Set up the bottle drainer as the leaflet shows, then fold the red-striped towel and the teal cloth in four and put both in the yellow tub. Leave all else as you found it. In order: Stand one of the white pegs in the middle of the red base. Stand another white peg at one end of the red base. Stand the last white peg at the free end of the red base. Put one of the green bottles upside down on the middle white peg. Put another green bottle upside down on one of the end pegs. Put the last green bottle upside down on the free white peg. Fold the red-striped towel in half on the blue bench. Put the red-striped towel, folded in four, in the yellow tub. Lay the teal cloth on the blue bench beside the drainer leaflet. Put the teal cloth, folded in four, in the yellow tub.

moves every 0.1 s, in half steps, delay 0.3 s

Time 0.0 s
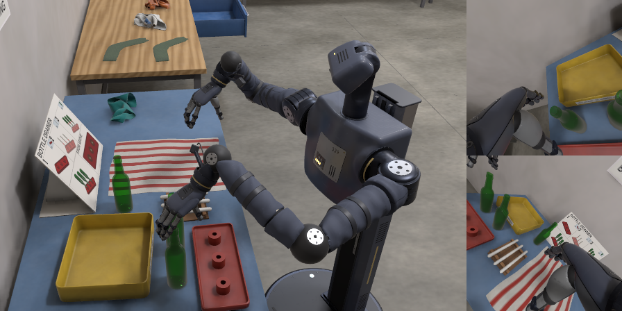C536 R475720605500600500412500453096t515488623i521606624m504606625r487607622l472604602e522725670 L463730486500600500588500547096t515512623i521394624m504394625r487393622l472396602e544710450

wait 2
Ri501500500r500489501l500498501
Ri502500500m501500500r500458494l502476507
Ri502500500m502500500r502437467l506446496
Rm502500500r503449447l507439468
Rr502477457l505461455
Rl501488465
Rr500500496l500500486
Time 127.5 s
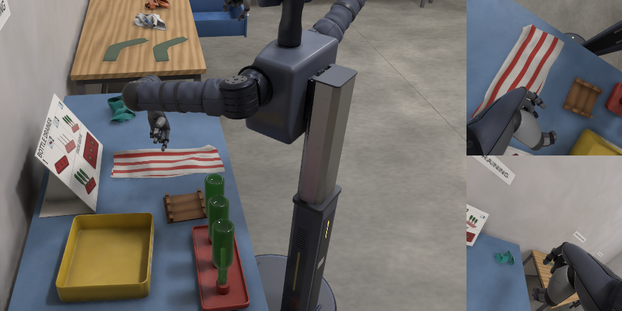C536 R498663715461591515415458533032t515514624i515579626m506544574r490540566l479539559e616622687 L432753613493551414474416452032t515485624i515421626m506456574r490459566l478461560e425679570

L499528492514458547500e497514478
L499526494518456544500e499520478
L500526500523456541500
L499524504527458539500
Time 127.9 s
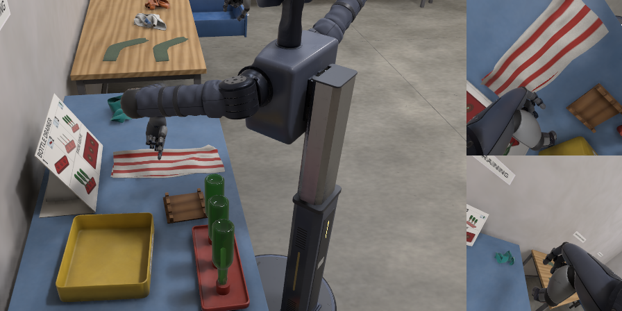C536 R498663715461591515415458533032t515514624i515579626m506544574r490540566l479539559e616622687 L432760610502552415522416450032t515485624i515421626m506456574r490459566l478461560e425683566

L499520506529460537500
L501514510532460534500
L501512512536462532500
L502508514538464528500e500510480
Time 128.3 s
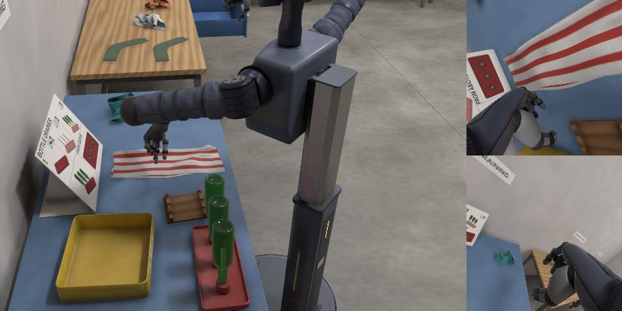C536 R498663715461591515415458533032t515514624i515579626m506544574r490540566l479539559e616622687 L432766610510567427562438452032t515485624i515421626m506456574r490459566l478461560e424686561

L504504516539464523500e500510482
L504500518541466519500e500510482
L504498518540468517500e500508484
L504494518540470515500e502510484
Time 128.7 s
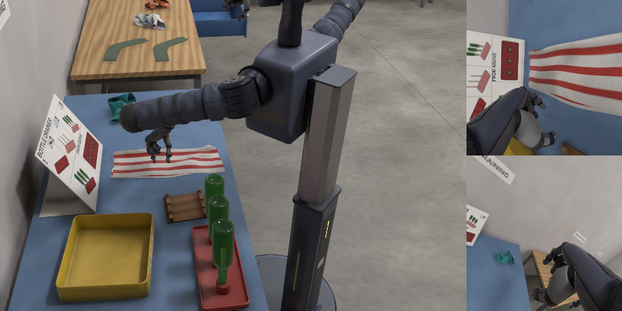C536 R498663715461591515415458533032t515514624i515579626m506544574r490540566l479539559e616622687 L432769613509586450587468462032t515485624i515421626m506456574r490459566l478461560e425689556

L506492517538472511500e502510484
L508490517537474507500e500508486
L508488515537476506500e500506486
L506488513533480504500e502508486
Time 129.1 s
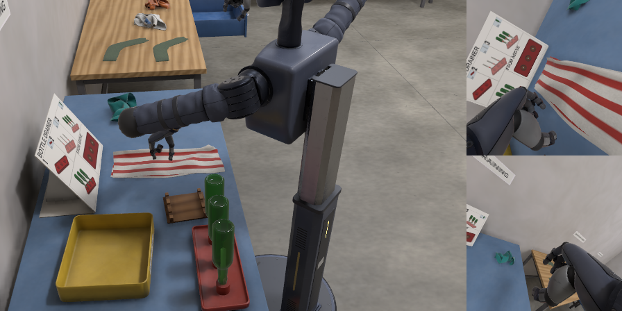C536 R498663715461591515415458533032t515514624i515579626m506544574r490540566l479539559e616622687 L433769619505598481597491478032t515485624i515421626m506456574r490459566l478461560e425691552

L505486511531482504500e502506488
L507486511529484503500e501506490
L507488509524486501500e501504492
L505490507520488500500e501504494
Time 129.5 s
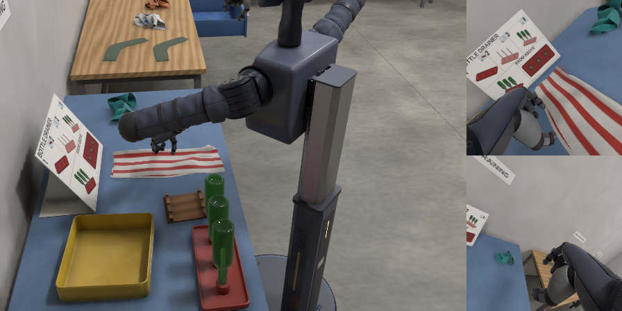C536 R498663715461591515415458533032t515514624i515579626m506544574r490540566l479539559e616622687 L434767623501600508600499495032t515485624i515421626m506456574r490459566l478461560e425693549

L503490506516490500500e501504494
L504492503512494501500e501504494
L502494502508496499500e500500496
L500498502504498500500
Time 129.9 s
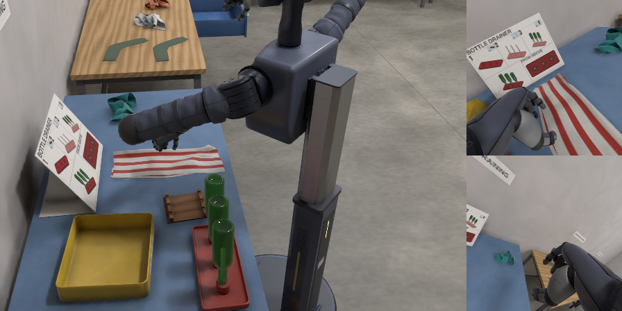C536 R498663715461591515415458533032t515514624i515579626m506544574r490540566l479539559e616622687 L435764626498596527600501506032t515485624i515421626m506456574r490459566l478461560e425694548

L500500502502498500500
hold
hold
R500502498
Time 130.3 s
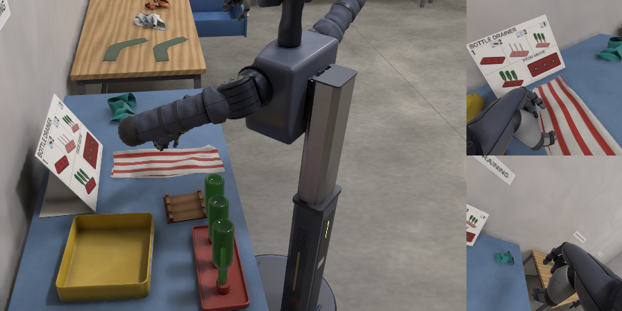C536 R498663715461591515415458533032t515514624i515579626m506544574r490540566l479539559e616622687 L436763627497594533599500510032t515485624i515421626m506456574r490459566l478461560e425695547

R493516493493498505500
R484534486485492512500
R473556477474486519500 L500500500
R464574472467484524500
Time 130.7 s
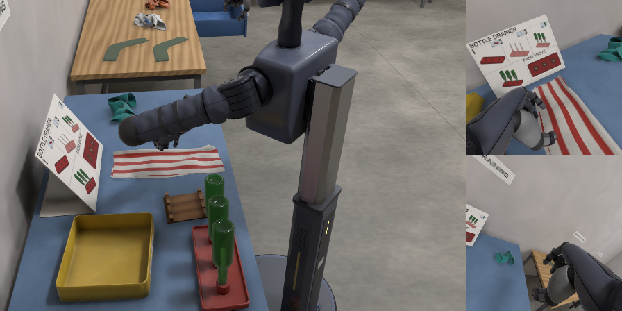C536 R498663715461591515415458533032t515514624i515579626m506544574r490540566l479539559e616622687 L436763627496594534599500511032t515485624i515421626m506456574r490459566l478461560e425695547

R464574472466484522500e488590550
R469566474470486520500
R469560474474486519500
R475552477478490517500e493674521 Le500500500
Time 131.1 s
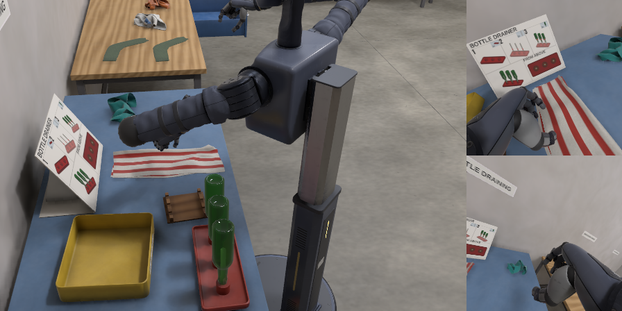C536 R492674709449586495418453533032t515514624i515579626m506544574r490540566l479539559e615635696 L436763627496594534599500511032t515485624i515421626m506456574r490459566l478461560e425695547

R482542484483492512500e490646503
R482534484487492510500e482602498
R482534484487492510500e481582494
R482534482485492510500
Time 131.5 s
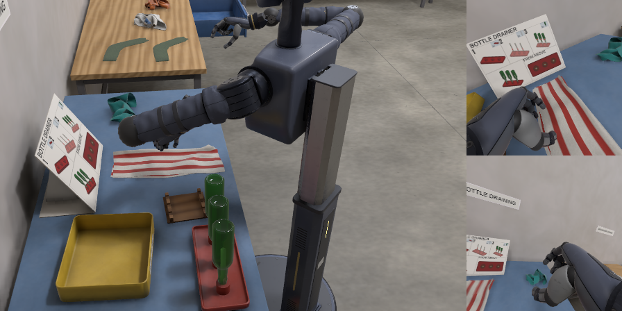C536 R485688703439575473422449536032t515514624i515579626m506544574r490540566l479539559e613665703 L436763627496594534599500511032t515485624i515421626m506456574r490459566l478461560e425695547

R475542479483490510500
R462566470479486511500
R451586460477482511500
R444590453483480506500
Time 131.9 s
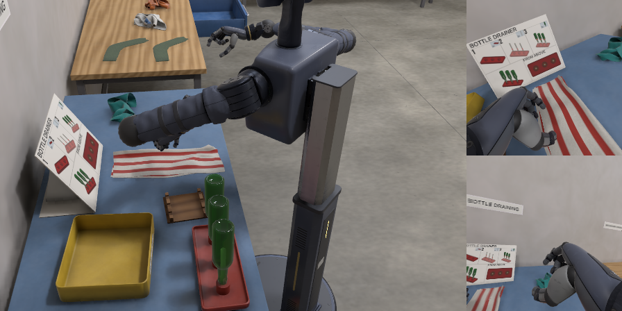C536 R481695699436566461423447536032t515514624i515579626m506544574r490540566l479539559e609686702 L436763627496594534599500511032t515485624i515421626m506456574r490459566l478461560e425695547

R439586449490478499500
R439584447499478494500
R439582445506480487500
R437578445514480480500
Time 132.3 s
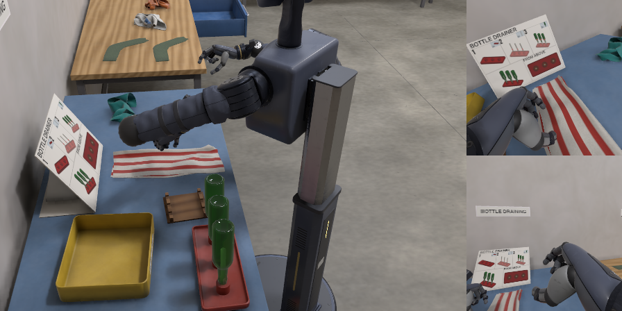C536 R471711690438555443422447534032t515514624i515579626m506544574r490540566l479539559e595713693 L436763627496594534599500511032t515485624i515421626m506456574r490459566l478461560e425695547

R435576446521478475500
R433574444529478470500
R430572440532478468500
R430572440534480468500
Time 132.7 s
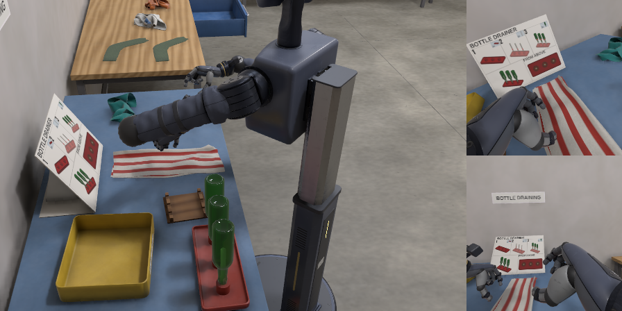C536 R458730677454562436413454519032t515514624i515579626m506544574r490540566l479539559e578722691 L436763627496594534599500511032t515485624i515421626m506456574r490459566l478461560e425695547

R434570442534480468500
R437566443533480470500
R444558451529482474500
R459544463522488479500
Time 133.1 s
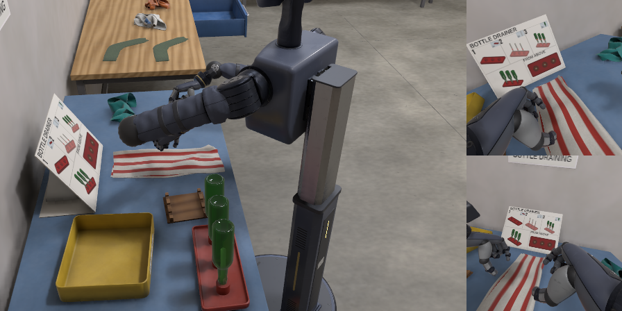C536 R443748664481583447404474494032t515514624i515579626m506544574r490540566l479539559e555720692 L436763627496594534599500511032t515485624i515421626m506456574r490459566l478461560e425695547

R475526475515492488500
R491510489507496495500
R500502498
hold
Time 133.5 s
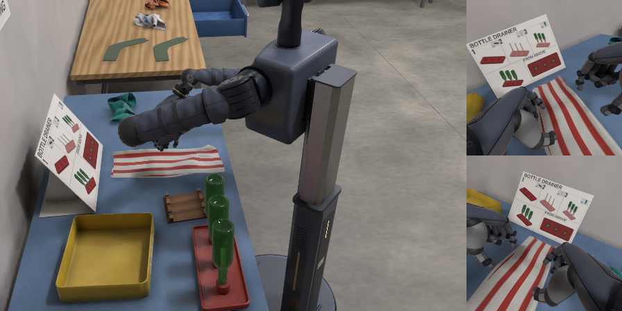C536 R432761654505593464403497478032t515514624i515579626m506544574r490540566l479539559e532716686 L436763627496594534599500511032t515485624i515421626m506456574r490459566l478461560e425695547

hold
R498518500 L500516498
R498536500 L500536498
R500556498500498500500 L502556500
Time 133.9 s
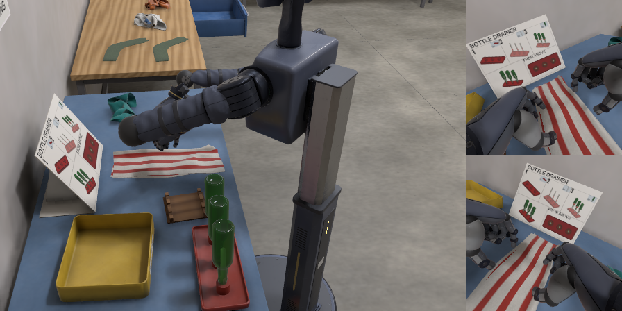C536 R431762653508594468403500476032t515514624i515579626m506544574r490540566l479539559e529715684 L436763627496594534599500511032t515485624i515421626m506456574r490459566l478461560e425695547

R500568498500496500500 L502568500500498500500e516530512
R500570500 L502568500e516528514
R500562500500498502500 L502562500500498500500e516528512
R500552500 L502552500e515526508
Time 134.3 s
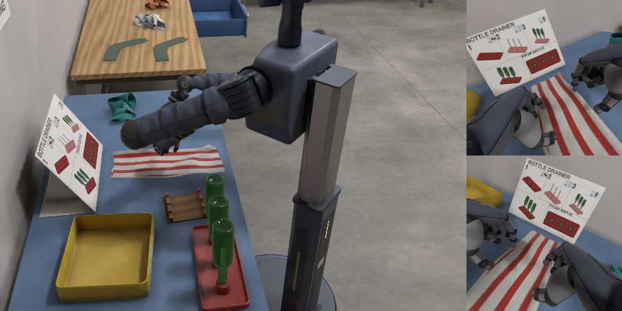C536 R431770653508594468403500475032t515514624i515579626m506544574r490540566l479539559e529717682 L436770627496594533599500511032t515485624i515421626m506456574r490459566l478461560e427699547

R500542500 L502540500e513520506
R500536500 L500534498e511516507
R500532500 L502532500e509514507
R500518500 L500518500
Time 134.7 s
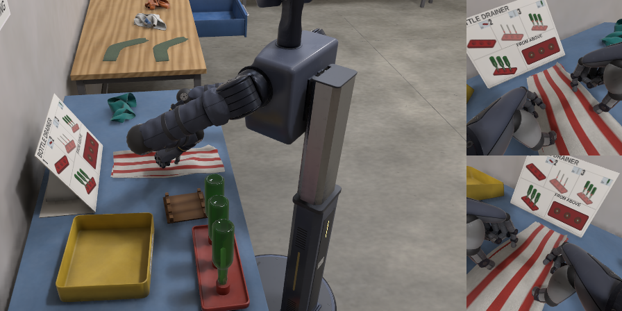C536 R431784653509594468404500474032t515514624i515579626m506544574r490540566l479539559e526720676 L436784627496594533599500512032t515485624i515421626m506456574r490459566l478461560e431705550

hold
R502506500t500505500i500495500 L500506500t499495500i499505500
R502506500500500498500
Rt500505500
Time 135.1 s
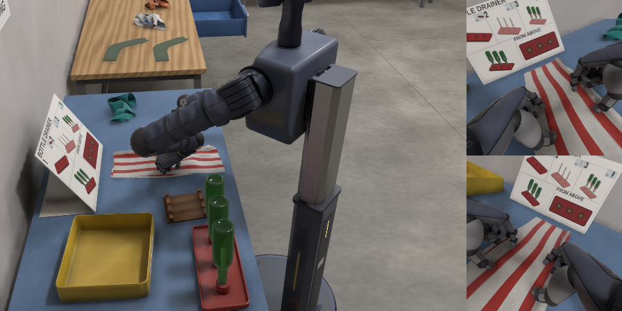C536 R431789653508594468404499474032t515514624i515579625m506544574r490540566l479539559e525721673 L436789627496594534599500512032t516485624i516420626m506456574r490459566l478461560e432707551

Rt500504500i500495500 Lt499495500i500506500
Rt500504500i500494500 Li500506500
Lt499496500i500506500
Rt500504500i500494500 Lt499496500i500506500
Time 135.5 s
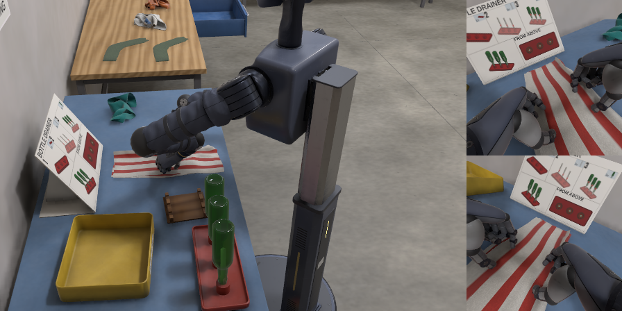C536 R431789653508594468404499474027t515518624i515576626m506544574r490540566l479539559e525721673 L436789627496594534599500512027t516482624i515423626m506456574r490459566l478461560e432707551

Rt499504500i499494500 Lt499496500i500506500
Rt499504500i499494500 Lt499495500i500507500
Rt499504500i500493500 Lt499495500i500507500
Rt500504500i501493500 Lt499495500i500507500
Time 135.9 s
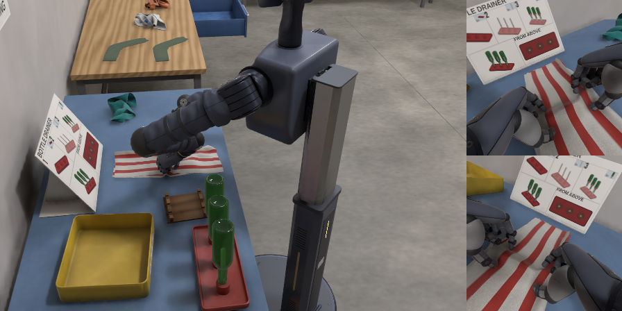C536 R431789653508594467404499474022t516521624i515572626m506544574r490540566l479539559e525721673 L436789627496594534599500512022t516479625i515428626m506456574r490459566l478461560e432707551

Rt500505500i501492500 Lt499495500i500507500
Rt500505500i501492499 Lt499494500i500508500
Rt500505500i500492499 Lt499494499i501508499
Rt500505500i500493500 Lt499494499i501508499
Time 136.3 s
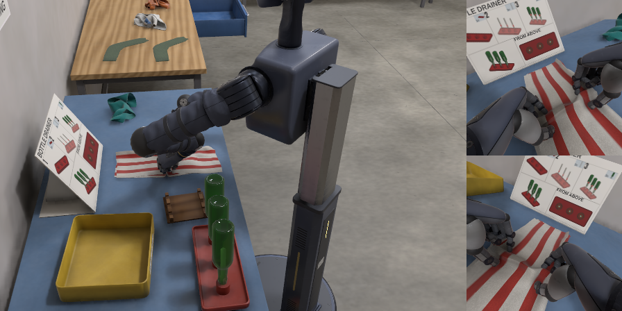C536 R431789652508594467404499474014t515525624i515565626m506544574r490540566l479539559e525721673 L436789627496594534599500512013t516474625i515435626m506456574r490459566l478461560e432707551

Rt499505500 Lt499494499i501507499
Rt500506500i501494500 Lt499495500
Rt500506499i501492498 Lt499495500i501506499
Rt500507500 Lt499494500i501506499
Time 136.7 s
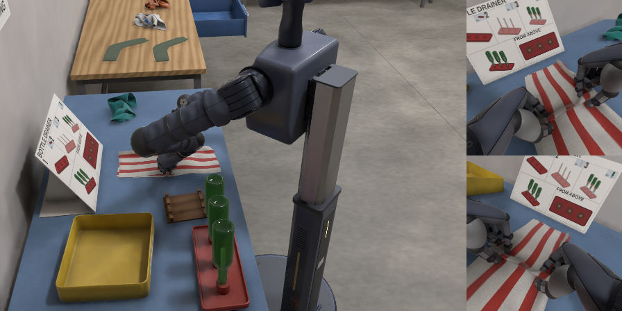C536 R431789653508594467404499474005t516530625i516557626m506544574r490540566l479539559e525721673 L436789627496594534599500512004t516469625i516443626m506456574r490459566l478461560e432707551

Rt500507499i501495498 L498506498t499499499i501507498
Rt500508498i501493498 Lt499493498i501508498
Rt501519494i503483493m500500498r500501498l500500498 Lt500482494i502517493m500500497r500500498l501500498
Rt502528489i505475487m500500497r500500497l501500497 Lt502473490i505524489r500500497l501500497
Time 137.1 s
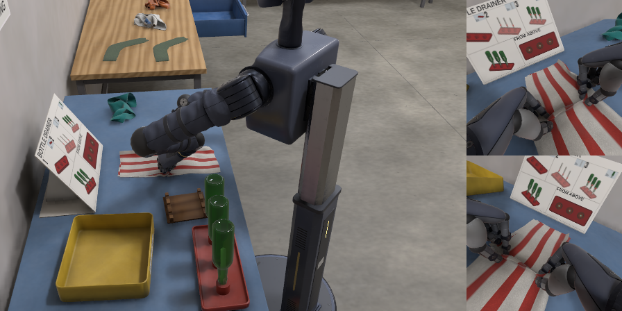C536 R431789653508594468404500474000t516534625i517551625m506544574r490540566l479539559e525721673 L437789627496594534599500512000t516466625i517446626m506456574r490459566l478461560e432707551

Rt502530487i506472485m500500497 Lt502472489i506527487m500500497
Rm500500497r500500497l501501497 Lm500500497r500500497l501500497
Rm500500497r500500497 Li505526487m500500497r500500497
Rm500500497l500500498 Lm500500497l501500498
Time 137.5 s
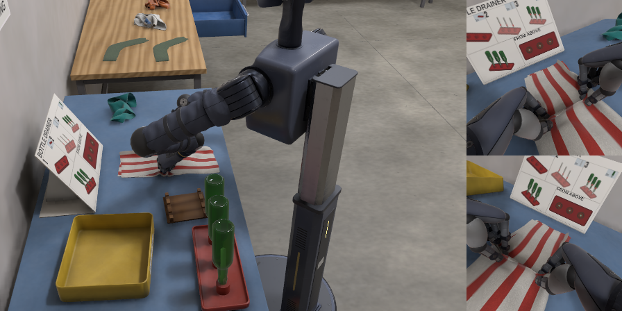C536 R431789653509594468404500474000t516535625i517550625m506544572r490540564l479539558e524721673 L436789627496594534599500512000t516464624i517448626m506456572r490459564l479461558e432707551

Rm500500497r500500497l500500498 Lm500500497r500500497l500500498
Rm500500497l500500498 Lt502473489m500500497l500500498
Rm500500497r500501497l500501498 Lm500500497r500499497l500500498
R500498500m500500497l500501498 L500500498m500500497l500499498
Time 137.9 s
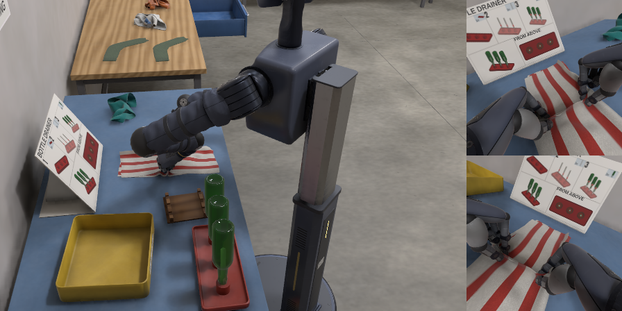C536 R431789653509594468404500474000t516535625i517550625m506544568r490540560l479540554e524721673 L436789627496594534599500512000t517464625i517449625m506456568r490460561l480461555e432707551

R500482500 L500482498
R500456500500500498500t501524491i504477489m500501498r499501499l500501499 L500458500500500498500m500499498r499499499l500499499
R500432502501500496500t500516495i503485494m500501498r499501499l500501499e508478535 L500432500500500496500r499499499l500499499e480466488
R500418500e505472538 L502418500500500496500e476458487
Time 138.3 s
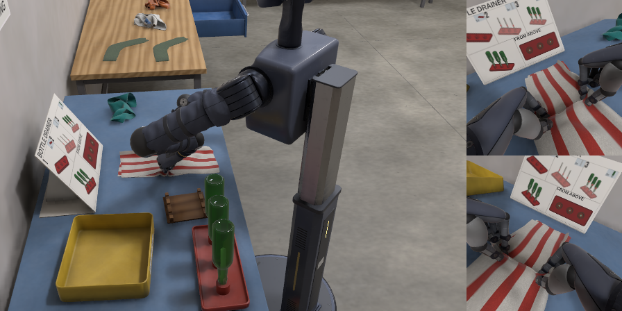C536 R431789653509594468404500474000t516536625i517550625m506544564r491541557l479541552e525721673 L436789627496594533599500512000t517464625i517449626m506456564r490459557l479460552e432707551

R500414500500500496500t501519493i504482492r500501499e504472534 L500414500501500496500r500499499l500499499e478458487
R500416500500500496500t501522492i504479491r500502499e500472530 L498416500e480460486
R498416500500500496500t502525491i505477489 L498416500500500496500r500499499e482460488
R500416500500500496500t502527489i505475487 L500416498500500496500e483458490
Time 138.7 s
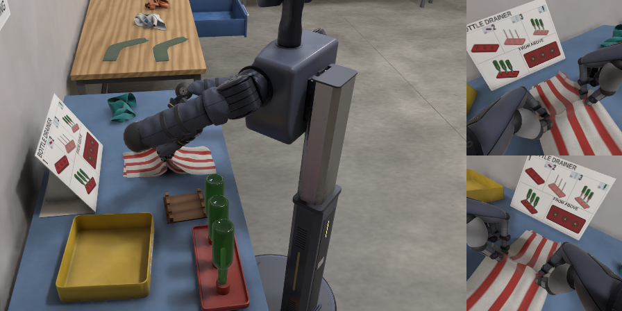C536 R431774653511594468404502474000t516535625i517550625m506545562r490542556l478542551e527718680 L436773627498594534599497512000t517463625i517449626m506455563r490458556l478459551e428701548

R500414500500500496500t502530487i505473485 L500416500501500496500e483456490
R502416498501502496500 L498416498500502496500
R503416494500508496500t502528489i505474487 L498418496500508496500
R508420487497516494500t501520493i503481491 L493422491498516496500
